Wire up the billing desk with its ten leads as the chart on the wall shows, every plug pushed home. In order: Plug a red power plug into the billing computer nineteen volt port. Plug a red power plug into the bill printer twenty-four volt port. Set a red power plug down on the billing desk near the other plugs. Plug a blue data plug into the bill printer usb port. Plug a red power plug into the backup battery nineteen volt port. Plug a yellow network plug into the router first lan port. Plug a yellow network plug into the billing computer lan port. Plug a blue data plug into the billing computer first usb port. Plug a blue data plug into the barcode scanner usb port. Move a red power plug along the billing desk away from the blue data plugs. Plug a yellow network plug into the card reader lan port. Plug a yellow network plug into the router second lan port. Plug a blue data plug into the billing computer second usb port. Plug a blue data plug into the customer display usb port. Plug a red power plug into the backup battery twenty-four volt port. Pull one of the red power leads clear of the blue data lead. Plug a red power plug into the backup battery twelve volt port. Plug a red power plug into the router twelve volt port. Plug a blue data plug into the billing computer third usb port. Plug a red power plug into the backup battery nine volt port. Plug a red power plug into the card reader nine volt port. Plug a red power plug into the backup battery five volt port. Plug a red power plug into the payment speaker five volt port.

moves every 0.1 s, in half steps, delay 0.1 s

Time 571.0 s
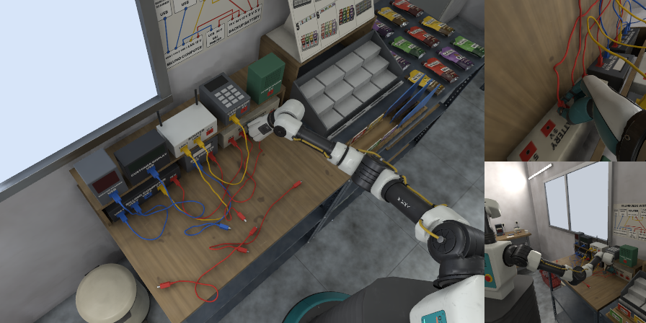C560 R527770449479569569429538441000t516536624i516557626m506545563r490543556l478542551e609724377

R500496502
R502496498
R504496496
R503496494
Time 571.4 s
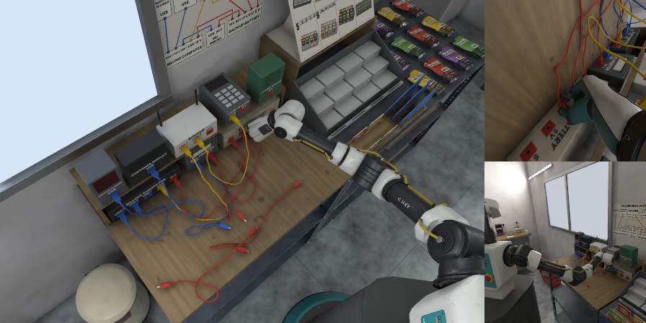C560 R527770449479568570429539441000t515536624i516557626m506545563r490543556l478542551e611725377

R503496494
R503496494
hold
hold
Rt504525490i505473488
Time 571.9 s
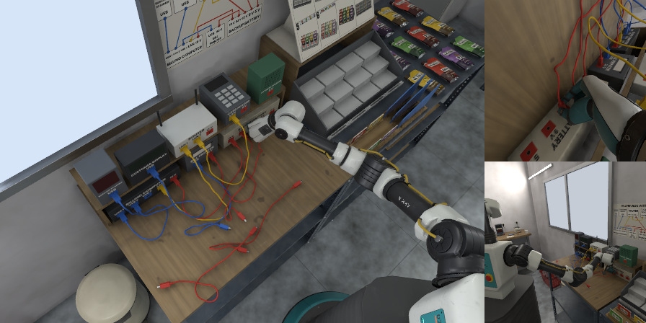C560 R527770449479568570429539441001t514535624i516557626m506545563r490543556l478542551e612725377

Rt501507498i501492498
Rt500499500i500501500
Rt500497500i499503500
Rt501496499i500506499m500500501
Rt501491500i499510499m500500502r500499502l500500503
Rt501493500i500508499m500499507r500498506l500499504
